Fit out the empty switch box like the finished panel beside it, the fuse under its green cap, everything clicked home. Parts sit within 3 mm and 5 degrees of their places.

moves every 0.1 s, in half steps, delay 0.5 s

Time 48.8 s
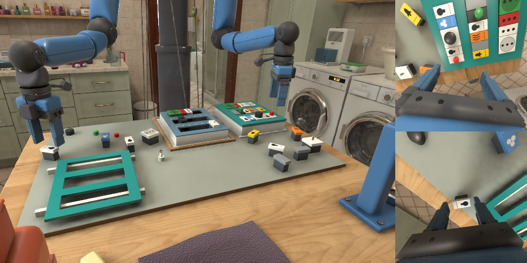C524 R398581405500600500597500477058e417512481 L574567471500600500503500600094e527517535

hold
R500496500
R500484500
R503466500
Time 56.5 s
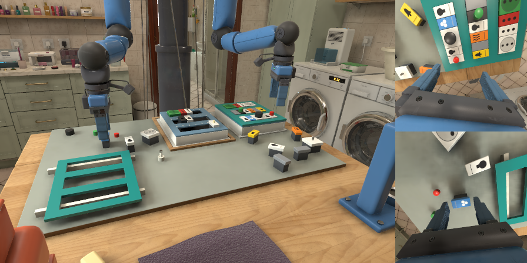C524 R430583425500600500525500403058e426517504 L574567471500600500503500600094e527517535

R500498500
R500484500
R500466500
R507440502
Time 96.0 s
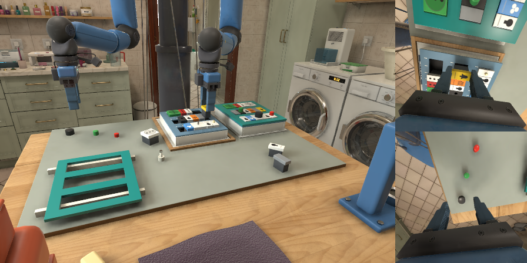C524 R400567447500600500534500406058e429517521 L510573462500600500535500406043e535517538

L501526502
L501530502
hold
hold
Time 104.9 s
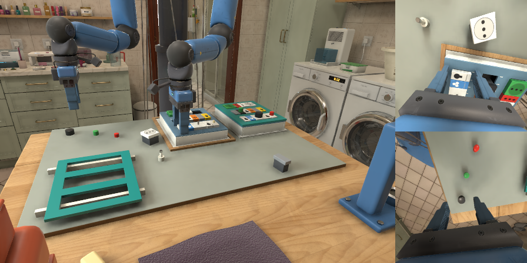C524 R400567447500600500534500406058e428517521 L488581435500600499465501594058e522515508

L608500437502494499500
L608500437499492498500
L609500439499490498500
L607500440499488498500
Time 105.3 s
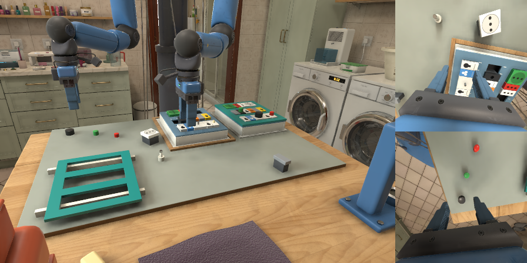C524 R400567447500600500534500406058e428517521 L496572431500600499464501593058e524514506

L608498437499490498500
L608502437500492500500
L600512440500492500500
L589522449499494498500
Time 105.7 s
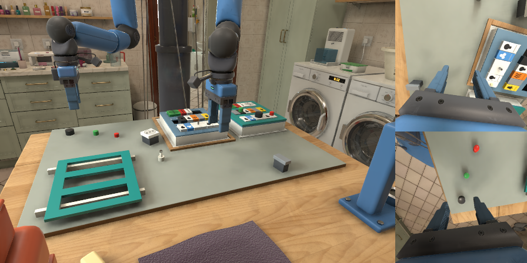C524 R400567447500600500534500406058e429517521 L520571417500600500460500592058e528512496

L558530467499496498500
L525530484
L505518496
hold
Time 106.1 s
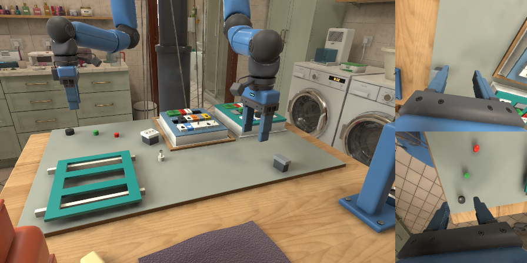C524 R400567447500600500534500406058e429517521 L544572403500600500453500588058e536505482

L498500501
hold
L500502500
L502514499
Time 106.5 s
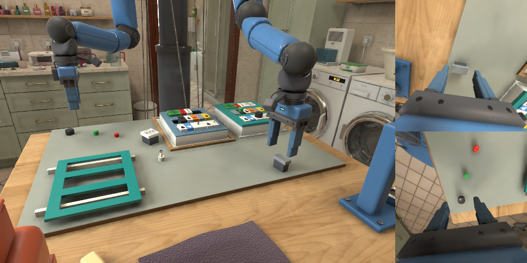C524 R400567447500600500534500406058e429517521 L557578395500600500450500587058e543496470

L503524500500502500500
L503526500
L500526500500502500473
L498516501
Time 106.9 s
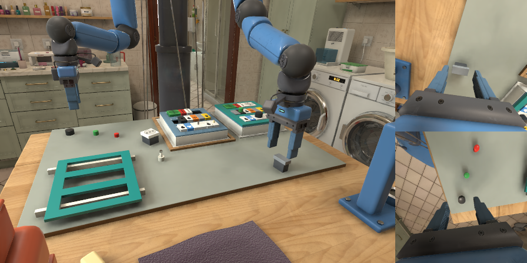C524 R400567447500600500534500406058e428517521 L557578395500600500450500587058e543496470

hold
hold
hold
hold
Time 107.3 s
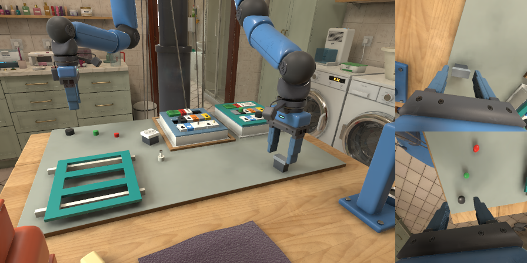C524 R400567447500600500534500406058e428517521 L558583395500600500451500587058e544494468

L500496500
L500484500
L500466500
L494438505
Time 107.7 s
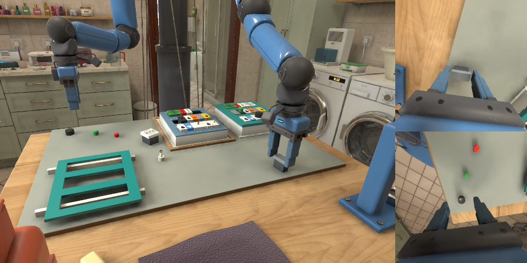C524 R400567447500600500534500406058e428517521 L558585395500600500451500587044e544492466

L481418514
L451432539
L420460560500502500500
L405484570500504500500
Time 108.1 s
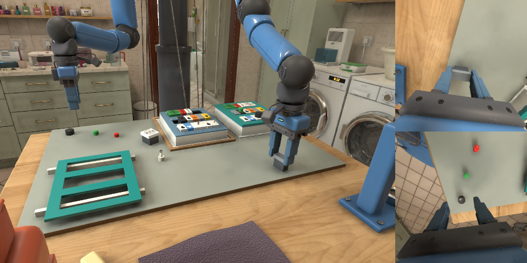C524 R400567447500600500534500406058e428517521 L558583395500600500451500587043e544493468

L404496572503504500500
L404502572503504500500
L404502572501506502500
L404502572501508502500
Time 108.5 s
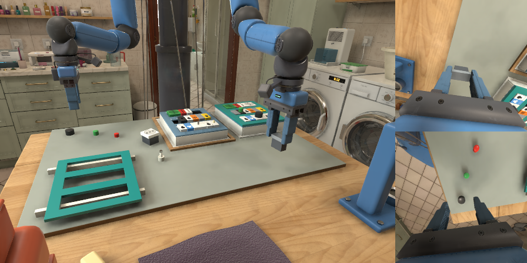C524 R400567447500600500534500406058e428517521 L552569399500600499451501587043e540502478

L402502573500508500500
L402502573500508500500
L402500570501508502500
L402500570501508502500
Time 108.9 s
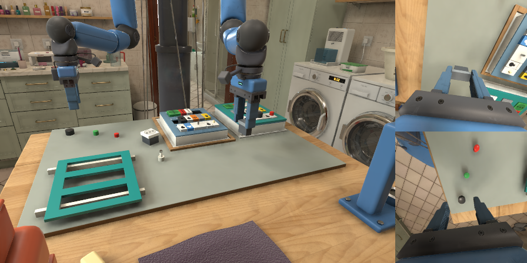C524 R400567447500600500534500406058e428517521 L531566414501600499454501589043e532511495

L405502570501506502500
L410508567501504502500
L417512559
L444518539501502502500
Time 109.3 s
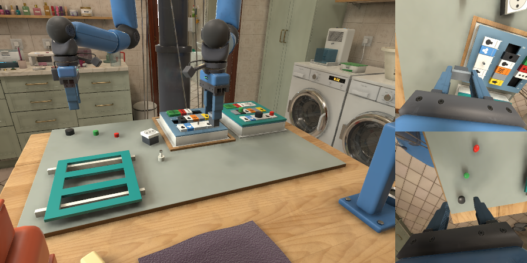C524 R400567447500600500534500406058e428517521 L510567430501600499459501591043e527515509

L474524519
L490516507
hold
hold
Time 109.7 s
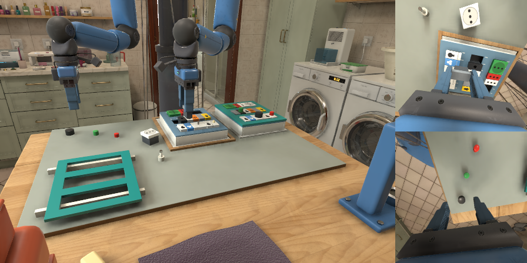C524 R400567447500600500534500406058e428517521 L490567446501600499464501593043e526517517

L500500500
hold
L500502500
L499506498
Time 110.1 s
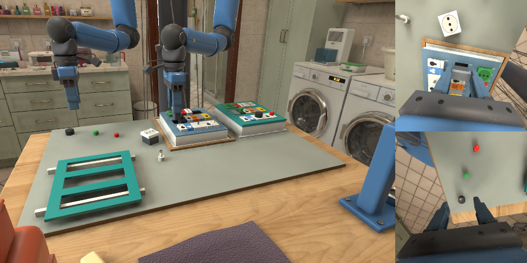C524 R400567447500600500534500406058e428517521 L482571452500600500465500594043e526517519

L499520498
L500532500
L501538502
L500536500
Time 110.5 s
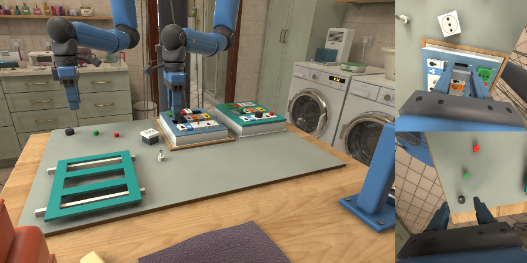C524 R400567447500600500534500406058e429517521 L482571452500600500465500594043e526517518

L500532500
L501530502
L501536502
L501534502
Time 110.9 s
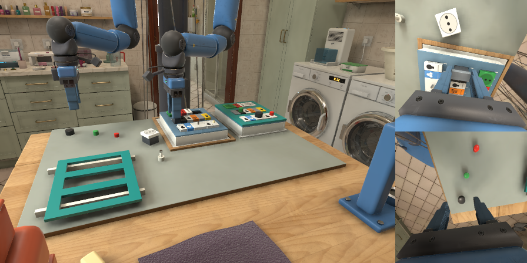C524 R400567447500600500534500406058e428517521 L482576452500600500465500594043e525517518

L501530502
hold
hold
L501516502
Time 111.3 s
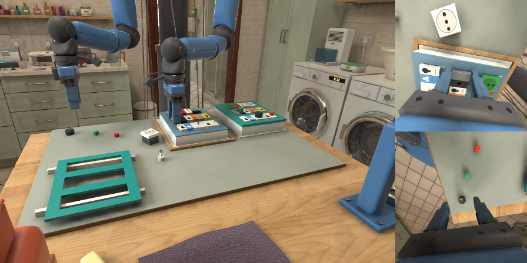C524 R400567447500600499534499406058e429517521 L482581452500600499465501594043e525516518

L500502500500500500515
L500500500
hold
hold
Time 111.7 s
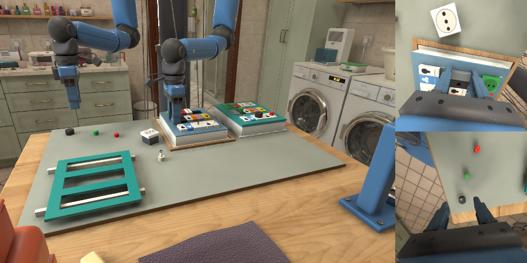C524 R400567448500600499534499406058e429517521 L482581452500600499465501594043e525516518

hold
hold
L502496499
L500486500
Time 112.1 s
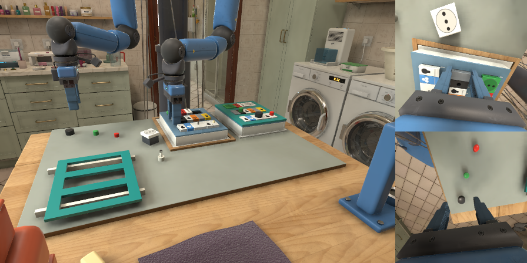C524 R400567447500600500534500406058e428517521 L482581452500600499465501594043e526517519

L498472497500502500500
L484462485500510500500
L470460470500520500500
L458472457500544500500
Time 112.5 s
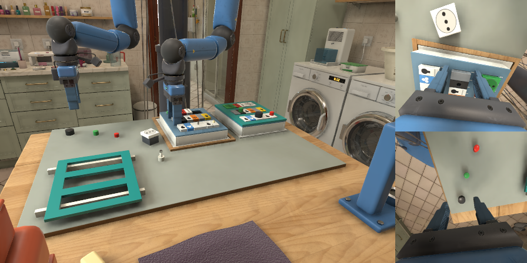C524 R400567447500600500534500406058e428517521 L481581452500600499465501594058e525517518

L449488448502566499500
L448500447502580499500
L450508450500586500500
L460520460498584501500
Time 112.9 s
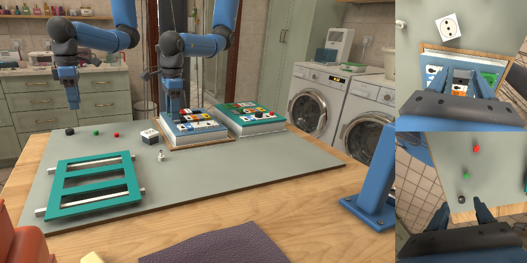C524 R400567447500600500534500406058e428517521 L479574449500600499470501595058e524516517

L473526473498576501500
L488526487500556500500
L495518494500536500500
L499510498500518503500
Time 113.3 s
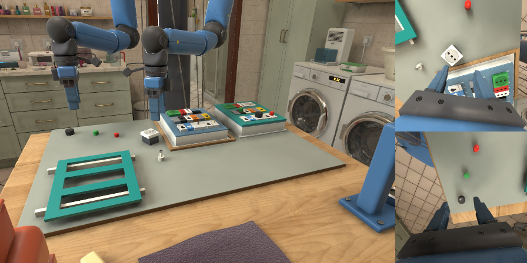C524 R400567447500600500534500406058e429517521 L468572438500600500522500598058e515513505

hold
L501500502500500500500
hold
L500502500
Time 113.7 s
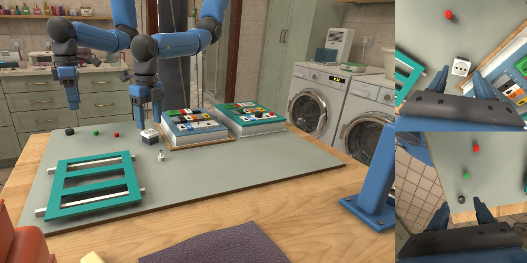C524 R400567447500600500534500406058e428517521 L463578433500600500566500575058e510509497

L500512500
L502522499
L502528499
L500526500500500500473
L501516502
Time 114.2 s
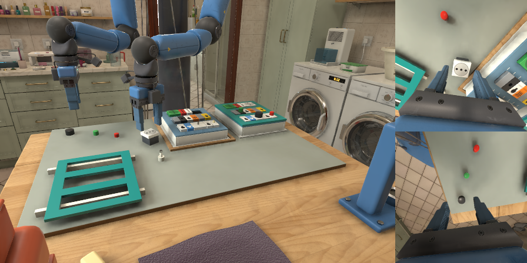C524 R400567447500600500534500406058e429517521 L463578433500600500570500572058e510509497

hold
hold
hold
hold
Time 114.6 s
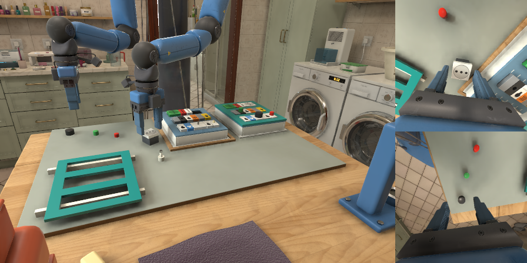C524 R400567447500600500534500406058e428517521 L463583432500600500570500572058e509509496

L500496500
L500482500
L501464502
L507434510500498500500
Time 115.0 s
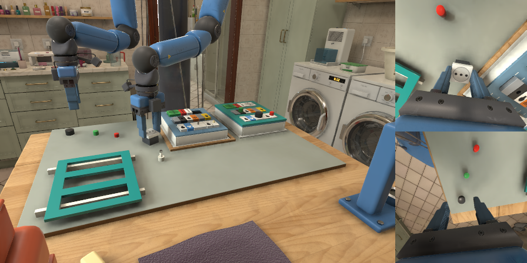C524 R400567447500600500534500406058e428517521 L463585433500600500570500572043e509509496

L517416522500494500500
L541434552500480500500
L565464581502464499500
L578486594502444499500
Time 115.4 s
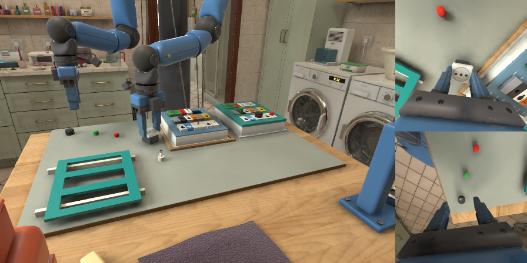C524 R400567447500600500534500406058e428517521 L463583433500600500570500572043e509509496

L580496598500428500500
L580500598500420500500
L579502596502420499500
L575506591502426499500
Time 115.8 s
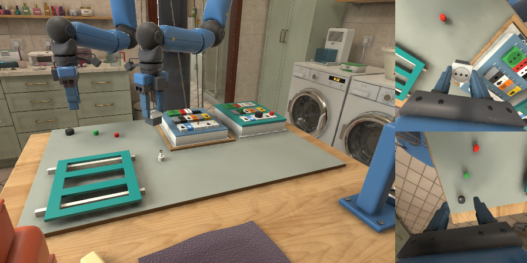C524 R400567447500600500534500406058e428517521 L468568438499600499564501577043e515512504

L566512583502434499500
L543518555502452499500
L522522526500470500500
L509516508500486500500
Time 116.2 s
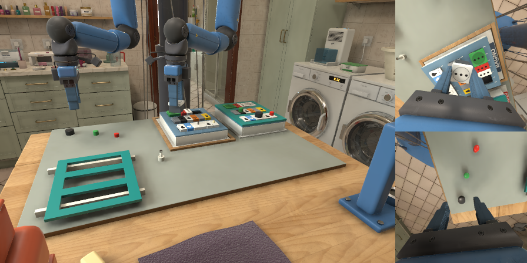C524 R400567447500600500534500406058e428517521 L485566459499600499519501598043e530517526

hold
hold
hold
L500502500
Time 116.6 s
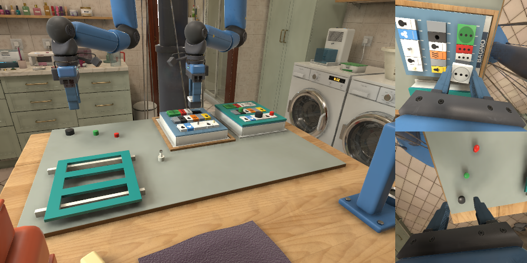C524 R400567447500600500534500406058e428517521 L499569476500600500471500596043e542515544

L500506500
L500518500
L500530500
L500538500
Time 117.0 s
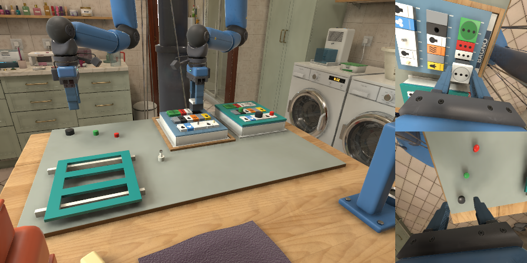C524 R400567447500600500534500406058e428517521 L500571477500600500465500594043e543515545

L500538500
L498530501
L500524503
L501522502
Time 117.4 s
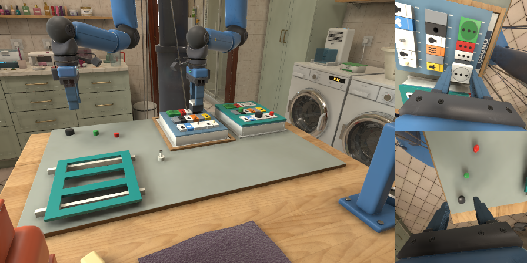C524 R400567447500600500534500406058e428517521 L500573477500600500465500594043e543515545

L501528502
L501530502
hold
hold
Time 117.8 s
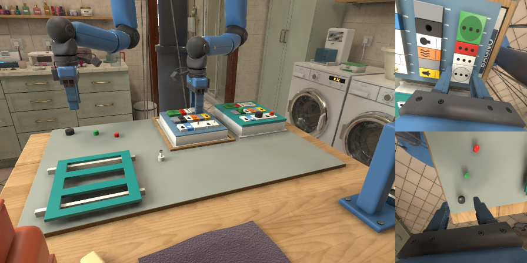C524 R400567447500600500534500406058e428517521 L500581477500600500465500594043e543515545

L500514500
L500502500500500500515
L500500500
hold
hold
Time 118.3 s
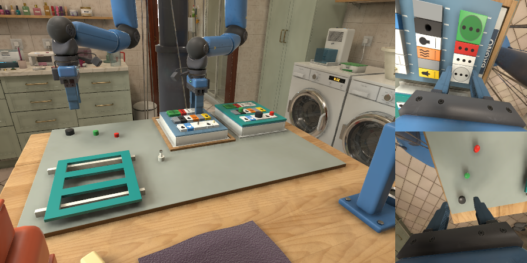C524 R400567447500600499534499406058e429517521 L500581478500600499465501594043e542515545

hold
L500498500
R499502498500500500486 L500496500
R485510496 L500484500
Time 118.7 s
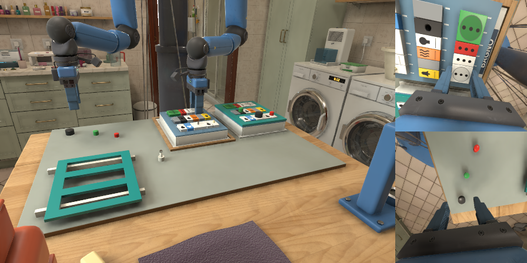C524 R400567447500600500534500406058e428517521 L500581478500600499465501594043e543515545

R471522494 L504468499
R464550492500498500500 L523448498
R464574492 L550436497
R476568495 L582452496
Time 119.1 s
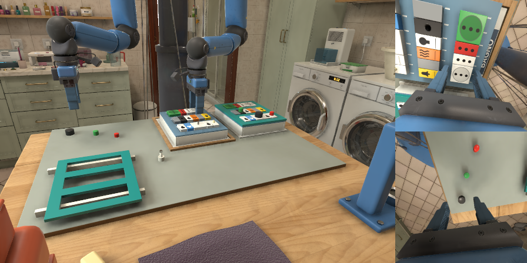C524 R400567447500600500534500406058e428517521 L500581478500600499465501594058e543515545

R493546500 L607478493
R500522500 L617494493
L620498493
R500500500 L620500493
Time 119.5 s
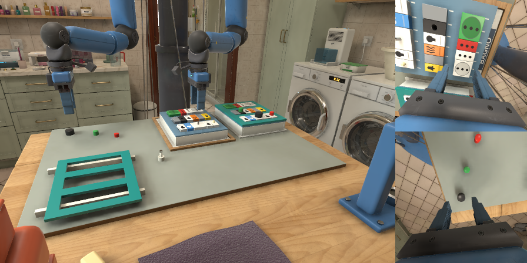C524 R395573446501600500535500406043e428517518 L503574477500600499465501594058e543515547

L618502492
L620502491
L619502489
L614502493
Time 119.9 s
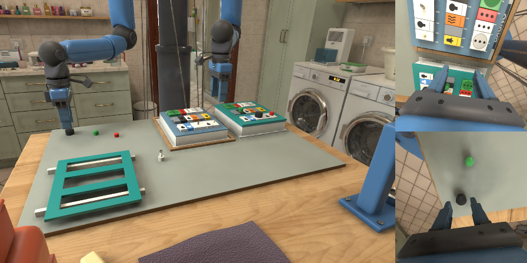C524 R392584445500600500535500406044e427517516 L524567475499600499465501594058e536513555

L604500495
L576500496
L548500497
L522500499
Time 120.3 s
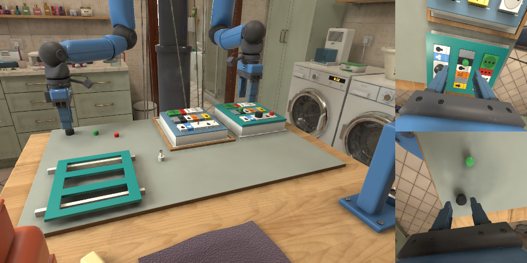C524 R392584445500600500535500406044e427517516 L550567474499600499465501594058e524515549

hold
hold
R500514500
R503526500 L502500499
